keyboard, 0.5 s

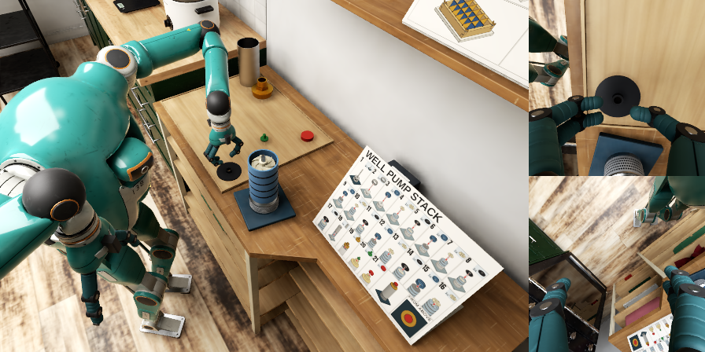R -276 595 283, 0 100 -1, 10 1 99, 126, tips 0 -75 146, 12 74 147, -12 74 147. L -137 864 837, 1 100 -1, 84 0 55, 32, tips 0 25 130, 12 -24 131, -12 -24 131. Base. Camera 1730, 0 75 66, 100 1 0

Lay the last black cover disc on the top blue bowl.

L> f10 x1
